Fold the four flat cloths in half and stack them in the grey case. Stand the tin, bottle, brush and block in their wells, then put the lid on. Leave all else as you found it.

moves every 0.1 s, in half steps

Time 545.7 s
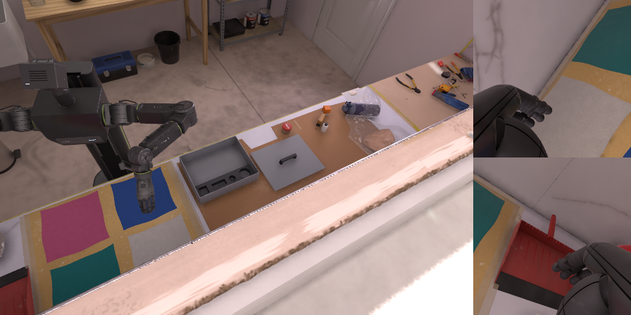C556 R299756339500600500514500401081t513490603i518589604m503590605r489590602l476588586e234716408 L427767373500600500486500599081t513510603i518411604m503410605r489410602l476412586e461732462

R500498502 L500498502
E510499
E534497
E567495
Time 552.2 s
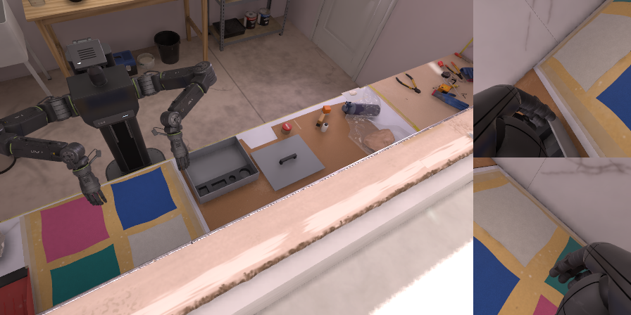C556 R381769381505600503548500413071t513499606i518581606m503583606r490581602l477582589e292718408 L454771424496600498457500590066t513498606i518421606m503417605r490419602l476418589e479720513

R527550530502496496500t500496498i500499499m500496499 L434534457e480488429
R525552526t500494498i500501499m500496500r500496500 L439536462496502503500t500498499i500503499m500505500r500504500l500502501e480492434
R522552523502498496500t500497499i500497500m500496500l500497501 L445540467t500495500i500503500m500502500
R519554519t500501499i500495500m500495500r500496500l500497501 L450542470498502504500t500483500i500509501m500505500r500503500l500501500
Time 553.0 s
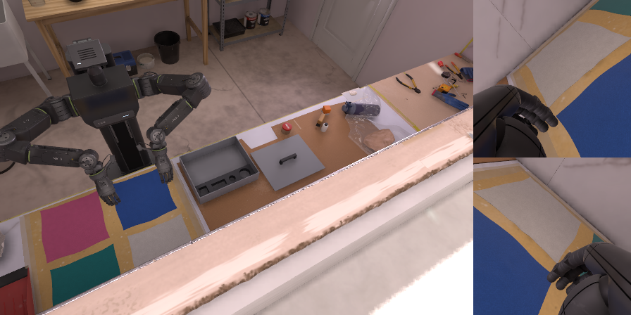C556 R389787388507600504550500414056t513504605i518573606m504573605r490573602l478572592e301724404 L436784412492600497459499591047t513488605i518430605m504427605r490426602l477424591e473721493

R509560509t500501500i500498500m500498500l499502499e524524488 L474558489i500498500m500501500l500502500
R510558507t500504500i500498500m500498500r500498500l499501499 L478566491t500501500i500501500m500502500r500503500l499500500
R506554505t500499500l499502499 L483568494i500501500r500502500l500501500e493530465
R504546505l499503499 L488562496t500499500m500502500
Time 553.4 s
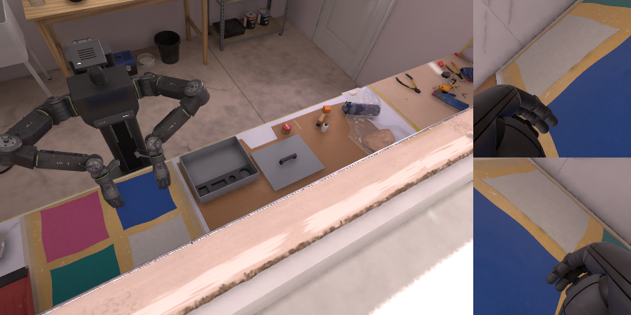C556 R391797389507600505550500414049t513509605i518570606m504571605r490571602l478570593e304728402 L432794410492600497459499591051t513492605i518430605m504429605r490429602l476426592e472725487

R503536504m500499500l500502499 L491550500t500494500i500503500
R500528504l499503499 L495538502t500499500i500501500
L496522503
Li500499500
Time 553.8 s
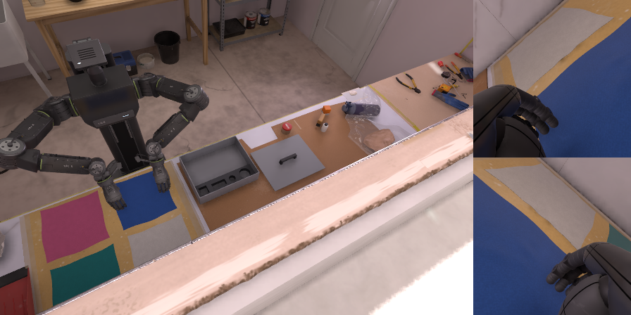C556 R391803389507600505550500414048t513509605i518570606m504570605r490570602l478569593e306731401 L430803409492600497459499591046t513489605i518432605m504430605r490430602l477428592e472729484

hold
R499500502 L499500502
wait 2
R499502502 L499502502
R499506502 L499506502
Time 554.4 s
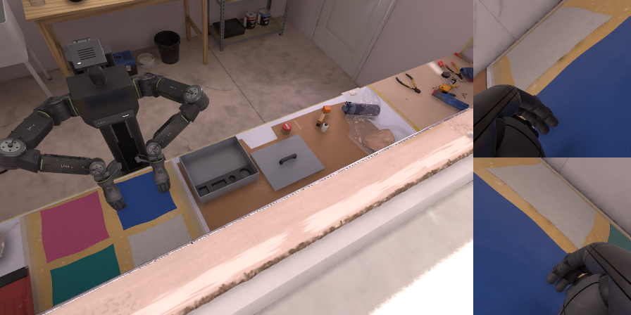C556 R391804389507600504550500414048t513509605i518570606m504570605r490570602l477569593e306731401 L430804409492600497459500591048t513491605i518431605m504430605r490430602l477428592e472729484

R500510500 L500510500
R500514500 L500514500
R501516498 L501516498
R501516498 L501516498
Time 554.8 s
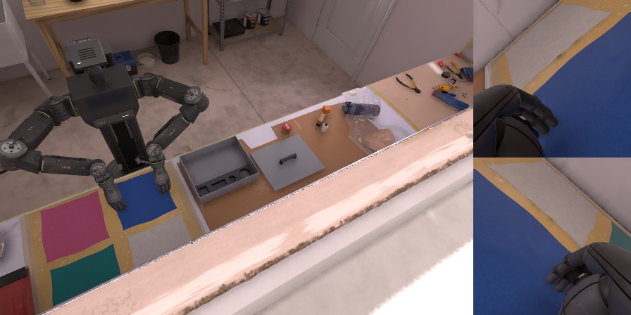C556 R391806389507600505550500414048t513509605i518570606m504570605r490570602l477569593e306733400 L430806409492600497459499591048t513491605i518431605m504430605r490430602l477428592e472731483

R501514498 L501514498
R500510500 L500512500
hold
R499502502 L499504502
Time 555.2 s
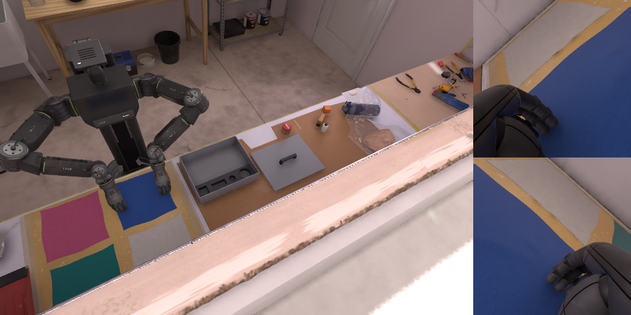C556 R392808388507600505550500414048t513509605i518570606m504570605r490570602l477569593e307734400 L431808409492600497459499591048t513491605i518431605m504430605r490430602l477428592e472732482

hold
R499500502
hold
L499498502
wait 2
R498498504 L498496504
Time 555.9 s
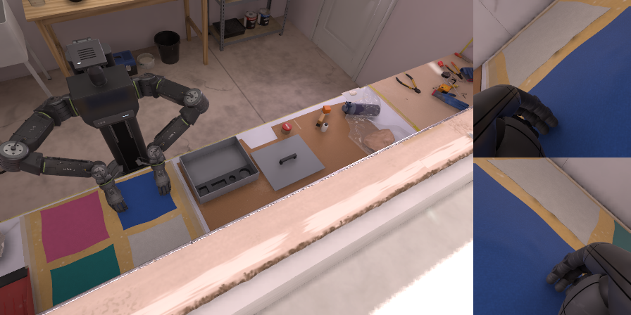C556 R391808388507600504550500414048t513509605i518570606m504570605r490570602l477569593e307734400 L431808409492600497459500591048t513491605i518431605m504430605r490430602l477428592e472733482

hold
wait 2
R499500502 L499500502
R499502502 L499502502
R499504502 L499504502
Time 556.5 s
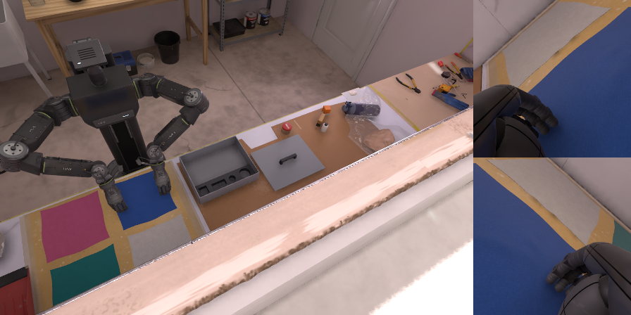C556 R391809389507600504550500414048t513509605i518570606m504570605r490570602l477569593e307734400 L431808409492600497459500591048t513491605i518431605m504430605r490430602l477428592e472733482

R499504502 L499506502
hold
hold
R499500502
hold
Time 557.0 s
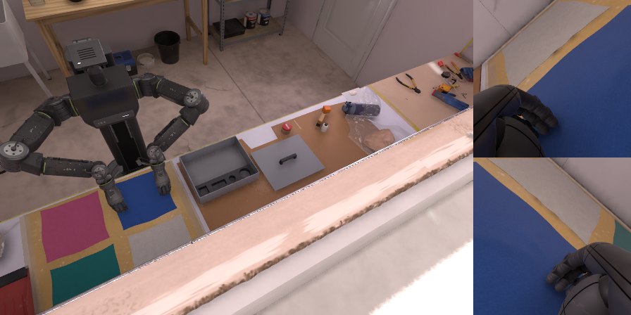C556 R391809389507600504550500414048t513509605i518570606m504570605r490570602l477569593e307735400 L431809409492600497459500591048t513491605i518431605m504430605r490430602l477428592e472733482

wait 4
L499502502
hold
hold
Lm499500500
R499500502 L498502504500500500500
R499502502 L499504502
R499504502m499500501 Lm500500501
hold
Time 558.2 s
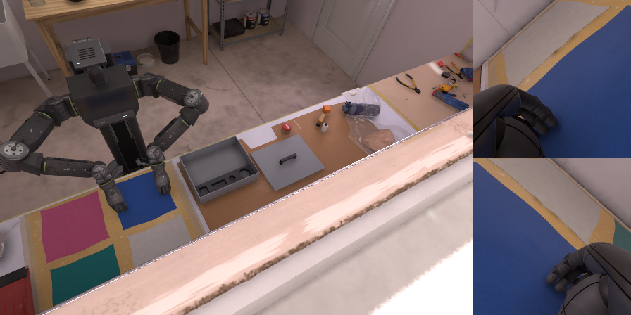C556 R391809389507600504550500414048t513509605i518570606m503570605r490570602l477569593e307735400 L430809409492600496459500591048t513491605i518431605m503430605r490430602l477428592e472733482

L501504503
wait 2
R499502502498500499500 L499504502498500499500
R499502502496500498500t500502500i500498500m500498500r500498500 L499502502t500498500i500502500m500502501r500502500l500502500
Rt500508499i500496499r500494500l500498498 L499502502498500499500t501489499i500506500m500503500r500506500l500506500e500498500
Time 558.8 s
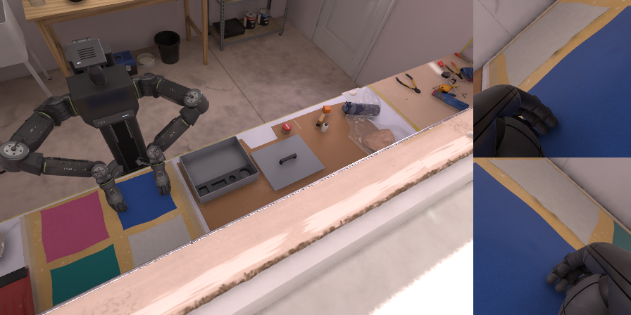C556 R391809389508600503551498414048t513509605i518570606m503569605r490570602l477569593e307735400 L431809409493600495459501591048t513491605i518431605m503431605r490430602l477429592e472734482

Rt501521497i500489499m500494499l500496498 Lt502476496i500512499m500506499r500506500e498496499
Rt502533491i500483497m500490498r500495500l500495498e500496500 Lt502471492i500515497m500509498r500506500l500505500
Rt502521494i500488498m500490498r500494500l499495500 Lt501484496i500510498m500508499r500507500l500506500
Rt499485503i500506501m500501501r500501500l500502500 Lt498516503i500493501m500500501r500499500l500499500
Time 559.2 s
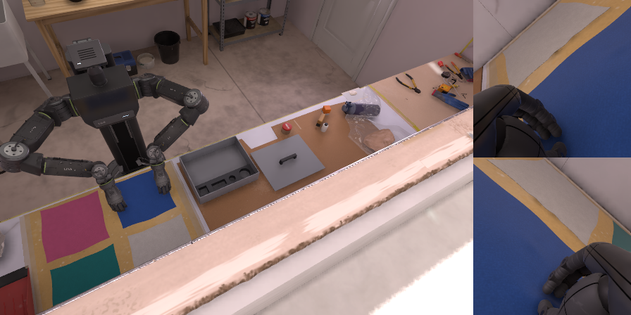C556 R391810388508600502551498414007t514537599i518554603m503560604r490563602l477564592e307735400 L431810409493600495459502591009t515464599i518446603m504439604r490438602l477437592e471733482

Rt498474506i500514502m500508502r500505500l500505500 Lt498525505i500486502m500493502r500494500l500494500
Rl500506500 Lm500491502r500493500
Rt500489501m500507501 Lt500511501m500491502
Rt500493500 Lt500507500m500492501
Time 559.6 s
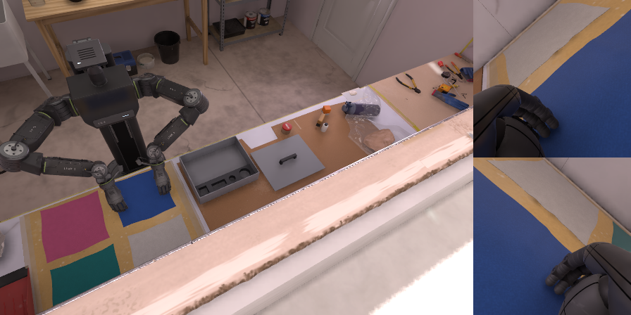C556 R391809389508600502551498414040t513515604i518567605m503567605r490567602l477569592e307735400 L430809409493600495459502591040t513486604i518433605m504434605r490432602l477431592e471733482

R500500500t500493500m500504500r500501500 L500500500t500506500
Lm499494501
Rt500495500 Lt500501500
R499500502m500501500 L499500502t500498500
Rm501500500 Lm500498501
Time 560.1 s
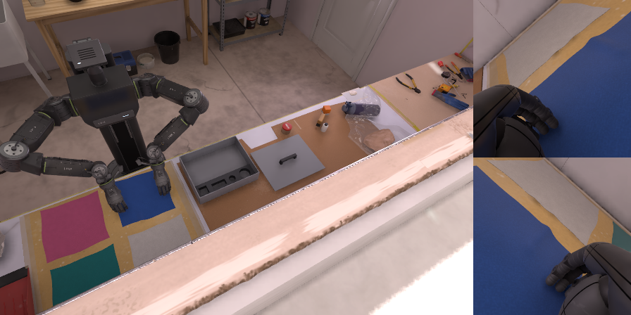C556 R391809388508600502551498414047t513509604i518567605m503570605r490568602l477569592e307735400 L430809409493600495459502591047t513490604i518433605m503430605r490432602l477431592e471733482

Rt499499500
Rt499498500i500501500r500501500l500501500 Lt500500501i500499500r500499500l500498500
R499496502500506500500t499499500m500499500 L502496501500504500500
R499492502500510500500m499499500 L502492501499506502500m500499500l500499500
R498488508501510498500 L501492503499506502500
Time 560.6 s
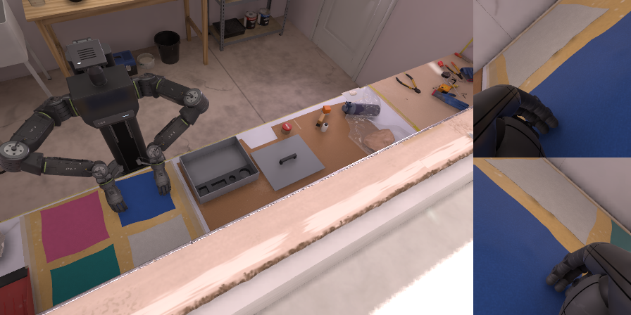C556 R391809388508600502548498412048t512508604i518568605m504569605r490569602l477570592e307735400 L431809409493600495460502592048t513490605i518432605m503429606r490431602l477429592e472733482

R495488513t500502500 L500490504m500502499
R494492520 L499492506500502500500t500500499
R494496521 Lm500502500
L500498504
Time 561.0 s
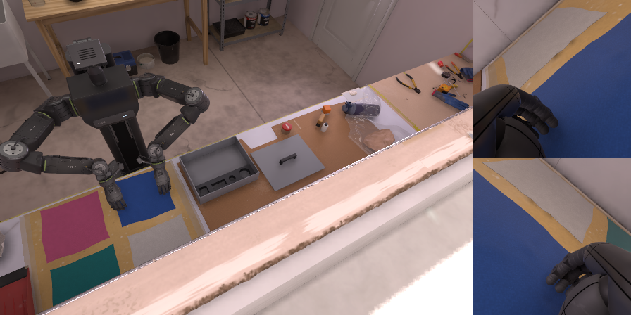C556 R391808391509600502546498411047t512509604i518568605m503569605r490569602l477571592e307734400 L431808409492600495462502592046t513490604i518432605m503431605r490431602l477429592e472732484

R497500510
hold
hold
hold
R498504504499500502500 L500502500
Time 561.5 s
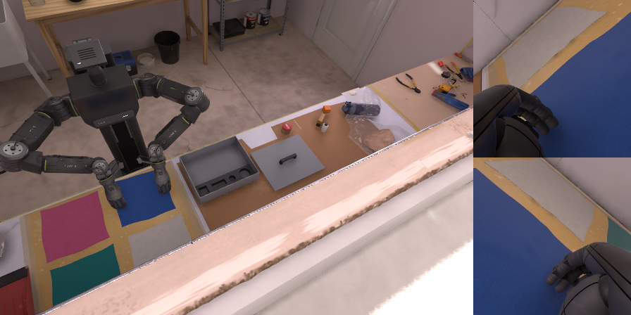C556 R390808392509600503546498411047t512510604i518568605m503569605r490569602l477571592e306734400 L431808410492600495462502592046t513490604i518432605m503431605r490431602l477429592e472732484

R498506504 L503506499
R498508504 L503508499
R499508502 L502508501
R499506502 L499506502
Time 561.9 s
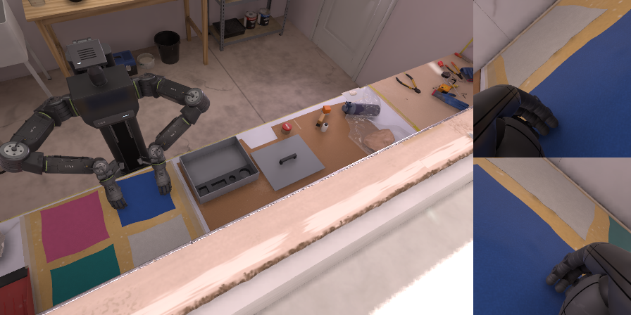C556 R390809392508600502546498411047t512510604i518568605m503569605r490569602l477571592e307735400 L431809409492600495462502592046t513490604i518432605m503431605r490431602l477429592e472733484

hold
hold
R499502502
Rt500502500i500498500m500498500r500498500l500498500 Lt500498500i500502500m500503500r500502500l500502500
Rt501512499i500494500m500497500r500494500l500494500 Lt500490500i500505500r500506500l500506500
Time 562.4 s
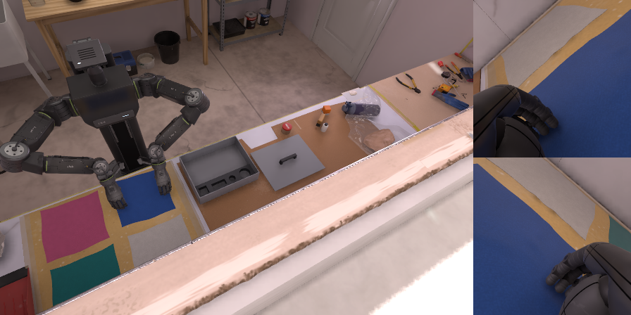C556 R390809392508600502546498411045t512510604i518567605m503568605r490568602l477569592e307735400 L431809409493600495462502592044t513489604i518433605m503432605r490432602l477431592e472733483

Rt502523496i500488499m500494499 Lt501479497i500510499m500505499l500506500
Rt502528493i500485498m500492499r500495500l500495500 Lt502475494i500513498m500507499r500505500l500505500
Rt501515496i500490498m500492499r500494500l500494500 Lt501486497i500509499m500507499r500505500l500505500
Rt499484503i500508501m500501501r500502500l500502500 Lt500497500i500504500m500505500r500505500l500505500
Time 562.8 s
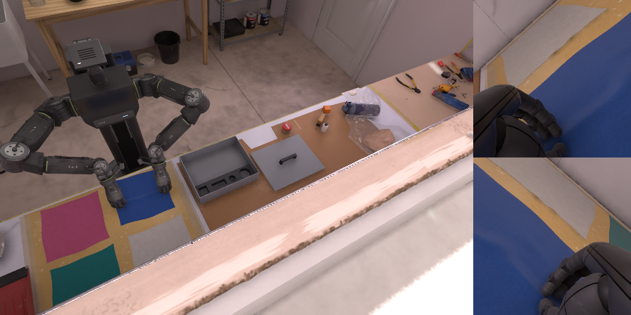C556 R390810392508600502546498411009t514535600i518553603m503560604r490560602l476562592e307735400 L431810409493600495462502592012t514466600i518446604m503439604r490440602l477438592e472733483

Rm500505502 Lt499506503i500498501m500501501r500502500l500502500
Rm500506502 Lt499513503i500493501m500497501r500497500l500497500
Rt500493501m500505501 Lt499517503i500491501m500496501r500494500l500494500
Rt500496501m500505501 Li500493501m500496501
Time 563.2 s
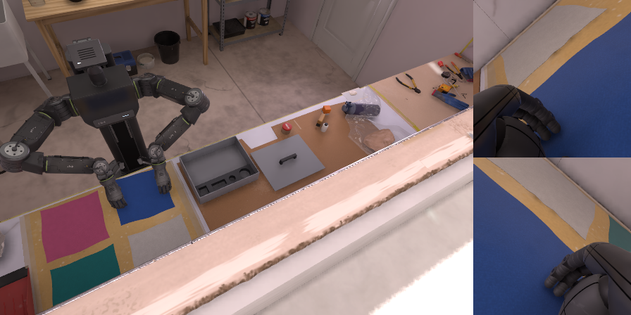C556 R390809392508600502546498411036t513516604i518564605m503564605r490565602l476566592e307735400 L431809409493600495462502592030t513480604i518438605m503438605r490437602l476435592e472733483

Rt500496500 Lt500508501m500496501
Rt500496500 Lt500506500m500496501
Lt500507500i500499500
Rt500497501m500503501 Lm500496501
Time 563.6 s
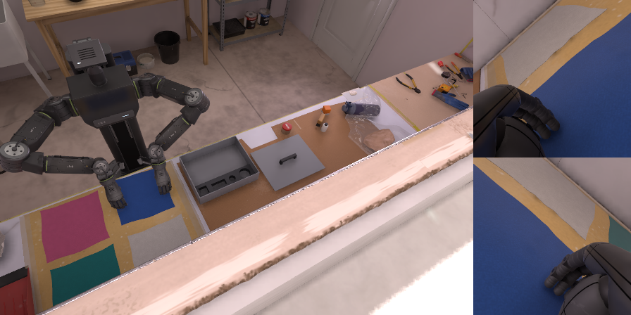C556 R390809392508600502546498411039t513513604i518564605m503565605r490565602l476566592e307735400 L431809409493600495462502592038t513486604i518436606m503436605r490435602l476434592e472733483

Lt500505500
Rt500501501i500498501m500499501r500498500l500499500 Lt500501501i500501500m500498501r500502500l500502500
Rt501513498i500493499m500497499r500494500l500495500 Lt501488499i500506499m500502500r500506500l500506500
Rt502527492i500486497m500492498r500494500l500494500 Lt502475495i500513498m500506499
Rt502530490i500485496m500490498r500494500l501494500 Lt503466488i499517495m500510497r500505500l500504500
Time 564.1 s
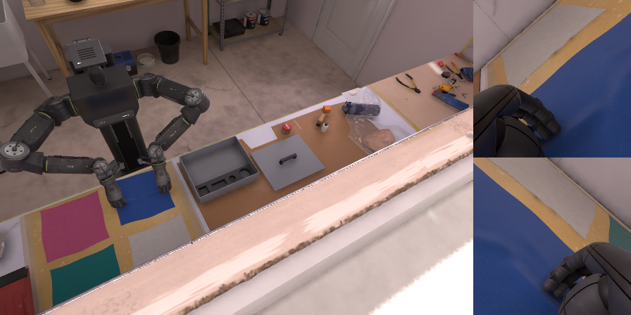C556 R390809392508600502546498411028t513521604i518559605m503563605r490561602l476563592e307735400 L431809409493600495462502592031t513482604i518439605m503437605r490439602l476438592e472733483

Rt499490502i500506501m500501501r500503500l501503500 Lt502480493i499511497m500509498r500505500l500505500
Rt498481506i500510503m500503502r500503500l500503500 Lt498517505i500491502m500497502r500498500l501498500
Rt499480505i500509502m500505502 Lr500496500
Rt500492501m500504502
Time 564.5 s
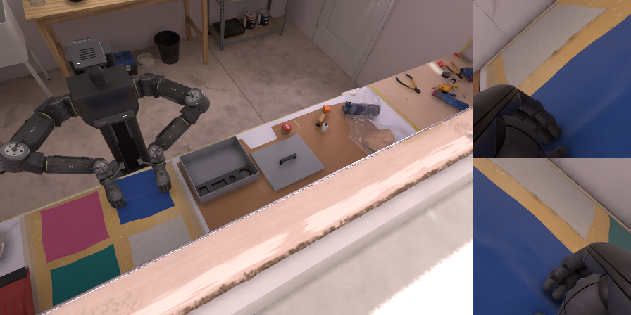C556 R390809392508600502546498411025t513523604i518560605m503559605r490561602l477563592e307735400 L431810409493600495462502592013t514469602i517445604m503443604r490442602l477440592e472733483

Lm500496501l500498500
Rt500497500m500503501 Lt500505500
Lt500505500m500497501
Rt500501500i500498500m500500501r500498500l500498500 Lt500503500i500502500m500499501r500502500l500502500
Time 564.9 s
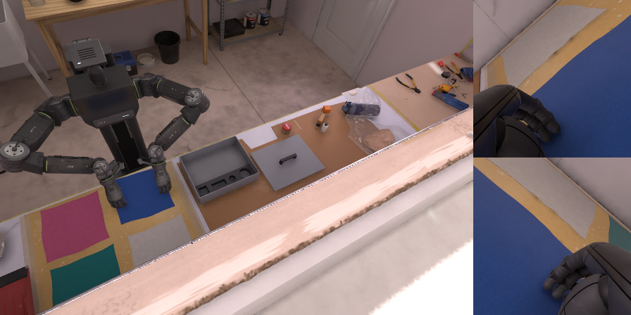C556 R390809392508600502546498411031t513518604i518561605m503560605r490561602l477563592e307735400 L431809409493600495462502592028t512481604i517439605m503441605r490439602l477437592e472733483

Rt501511498i500495499m500498499r500494500l500494500 Lt501494499m500500501r500505500l500504500
Rt502525493i499488497m500494498 Lt501484497i500506499m500503500r500505500l500505500
Rt503533486i499483495m500490497r500496500l500496500 Lt502475492i500511497m500506498
Rt502520492i500489497r500496500l500496500 Lt502481494r500503500l500503500
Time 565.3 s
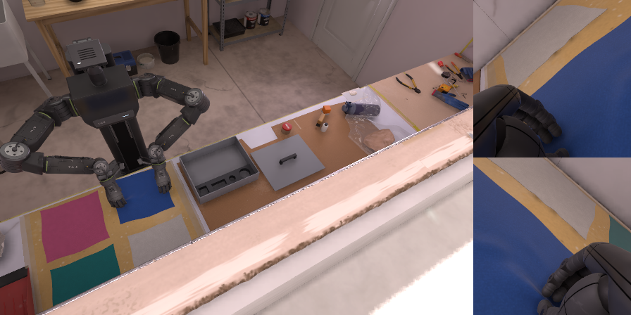C556 R390810392508600502546498411007t514535600i517552603m503556604r490556602l476558592e307736400 L431809409493600495462502592015t513471602i517444604m504443605r490443602l477442592e472733483

Rt500504499i500495499m500496500r500495500l500495500 Lt499512503i500497501m500499501r500499500l500499500
Rt500498502i500497500m500499501r500495500l501495500
Rt499494503i500498500r500496500 Li500495502
Rt499493504i500499500m500500501r500497500l500497500
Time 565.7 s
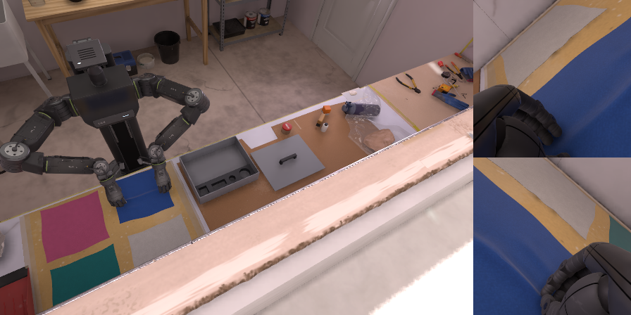C556 R390810392508600502546498411000t514539600i517550604m503551604r490550602l477552592e307735400 L431809409493600495462502592019t513476604i517444605m504445604r490443602l477441592e472733483

Rt499493503i500500501r500497500l500497500
Rt499495502i500501501 Lm500497501
Rt500496502i500501501 Lt500502501m500497502
Rt500497501l500499500
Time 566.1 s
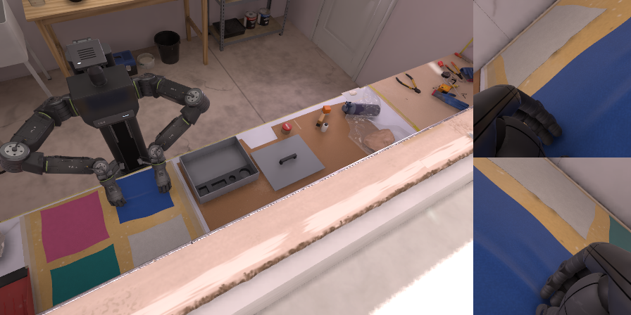C556 R390810392508600502546498411006t513532603i517550605m503550604r490547602l477549592e307735400 L431809409493600495462502592021t513477604i517444605m504445605r490443602l477441592e472733483

Rt500498501m500500501r500499500
Rl500499500 Lm499496501
Rt500498501 Lt500504500i500498500m499494501r500498500l500498500
Rr500499500l500499500 L499502502500502500500m499493501
Rt500498500i500501500m500501501r500501500l500501500 Lt500506500i500497500m500492501r500497500l500497500
Rt500495501i500504501m500504501r500506500l500506500 Lt500506500m500492501
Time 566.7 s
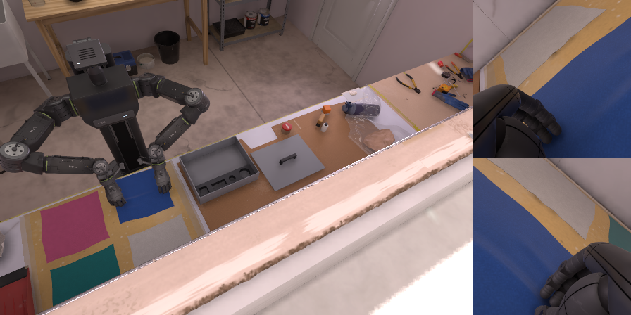C556 R390809392508600502546498411008t513530604i517551605m503550605r490546602l477548592e307735400 L431809409493600495462502593025t512479604i517442605m503442605r490441602l477439592e472733483

Rt500492500i500507500m500508500r500511500l500508500
Rt500491500i500507500r500511500l501508500
Rt500492500m500507501l500507500 Lt501502501
Rt499493501m500505501l500505500 Lt501500500i500501500m500497501r500502500l500501500
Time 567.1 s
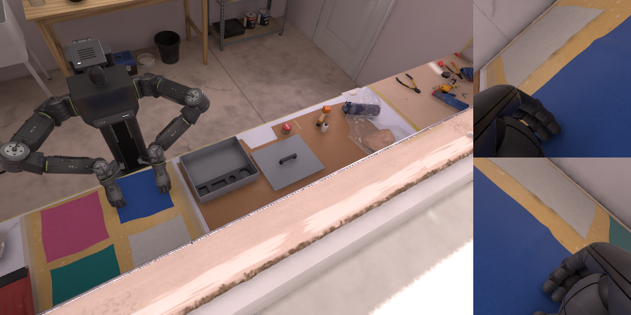C556 R390809392508600502546498411022t513523604i517558605m503557604r490558602l477557592e307735400 L431809409493600495463502593032t512483604i517440605m503438605r490439602l477438592e472733483

Rt499493501m500505501 Lt501492499i500504499m500501500r500505500l500505500
Lt501485496i500508498m500504499
Rt500492500i500502500m500505501r500502500l500503500 Lt501488498i500505499
Rm500505501 Lt500499500i500499500m500501500r500498500l500498500
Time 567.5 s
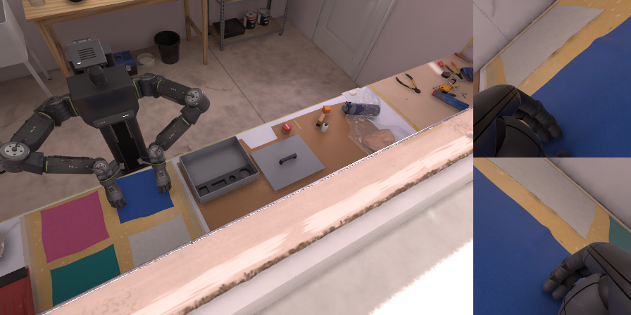C556 R390809392508600502546498411026t513521604i517559605m503559605r490559602l477560592e307735400 L431809409493600495463502593017t513473602i517446604m503440604r490444602l477442592e472733483

Rt500490500i500503500m500507501r500504500l500504500 Lt499511502i500491501m500496501r500493500l500493500
Rm500507501 Lt499514502i500490501m500495501r500492500l500492500
Rm500507501 Lm500495501
Rt500498501 Lt500507501m500495502
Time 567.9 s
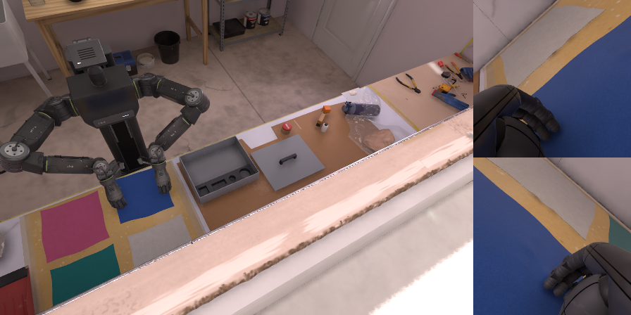C556 R390809392508600502546498411039t513512604i517562605m504563605r490563602l477564592e307735400 L431809409493600495463502593030t513480604i517438605m503439604r490437602l477435592e472733483

Rt500507500i500496499m500499500r500495500l500496500
Rt501519497i500491498m500495499r500494500l500494500 Lt500505500
Rt502529492i500486497m500491498 Lt500504500m500496501
Rt502524492i500488497m500492498r500496500l500496500 L500502500t500503500
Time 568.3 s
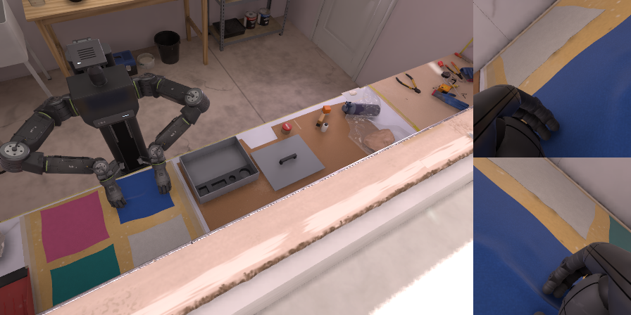C556 R390809392508600502546498411023t513523603i517556604m504561604r490558602l477560592e307735400 L431809409493600495463502593036t513485604i517436605m503438605r490436602l477434592e472733484

Rt501511496i500495499m500496499r500499500l500499500 Lt500503501i500498501m500493501r500498500l500498500
Rt499493503i500506502m500502501r500503500l500503500 Li500498500m500492501
Rt499480506i500513503m500508502r500508500l500508500 Lt500503500m500492501
Rt499477506i500515502m500509502r500508500l500508500
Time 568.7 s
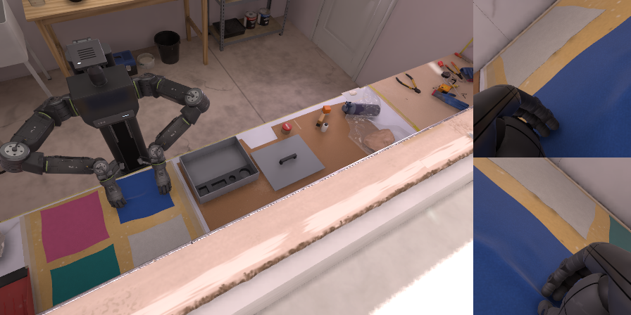C556 R390810392508600502546498411014t513530601i518555604m504558604r490560602l477562592e307735400 L431809409493600495463502593040t513486605i517435605m503433605r490434602l477432592e472733484

Rm500508502 Lt500504500
Rt499491501m500506501 Lt500503500
Rt499494500 Lt500502500
Rt499494500m500504500
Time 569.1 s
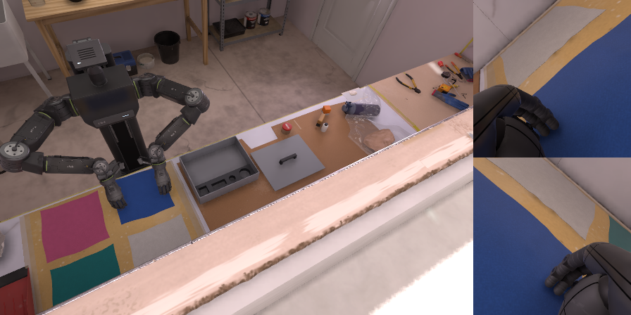C556 R390809392508600502546498411035t513517604i518565605m504565605r490565602l477567592e307735400 L431809409493600495463502593042t513488604i517434605m503433605r490434602l477432592e472733483

Rt499494500 Lt500501500m500498500
Rt500494500m499502501 Lt500499500r500502500l500501500
Lt501492499i500504500m500501500r500505500l500505500
Lt501486498i500507500m500504500
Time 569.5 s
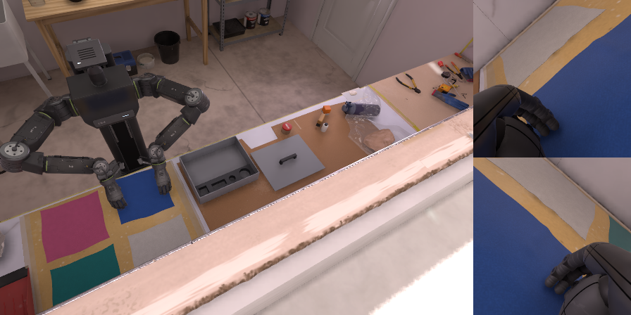C556 R390809392508600502546498411042t513512604i518565605m503567605r490565602l477567592e307735400 L431809409493600495463502593040t513486604i517435605m503433605r490436602l477434592e472733483

Lt501484497i500508499m500505499
Rt500507500i500497500m500499500r500496500l500497500 L499502502t500492499m500505500r500504500l500503500
Rt501517498i500493499m500496499l500496500 Lt499511502i500494501m500499501r500495500l500495500
Rt502525495i500488498m500493499r500496500 Li500492501m500497501
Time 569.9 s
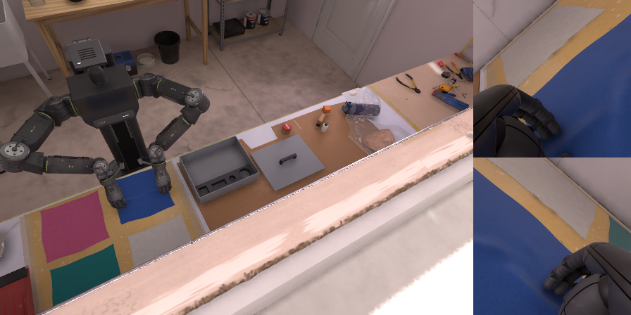C556 R390809392508600502546498411028t513521603i518560605m503564605r490562602l476564592e307735400 L431809409493600495463502593029t513479604i517438605m503437605r490437602l476435592e472733483

Rt501517496r500496500l500496500 Lm500496501
Rt499488502i500507501m500502501r500504500l500504500 Lt500507500
Rm500505501 Lt500507500m500497501
Rt499484503m500506502 Lt500507500m500496501
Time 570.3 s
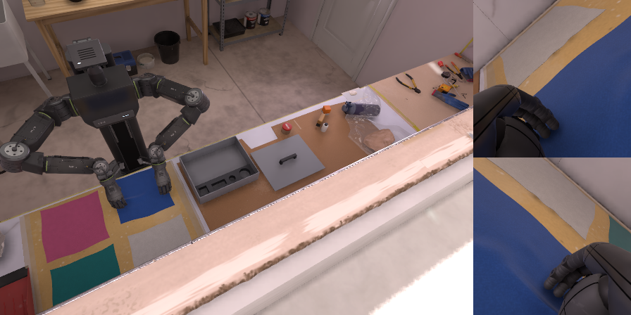C556 R390809392508600502546498411029t513520604i518562605m503563604r490564602l476566592e307735400 L431809409493600495463502593038t513485604i517435605m504435605r490434602l476432592e472733483

Rm501505501 Lt500506500
Rt500495500 Lt500504501
Rt500496500
Rt500496500
Rt500493500i500503500m500505501r500503500l500503500 Lt500504500i500498500m499494501r500498500l500498500
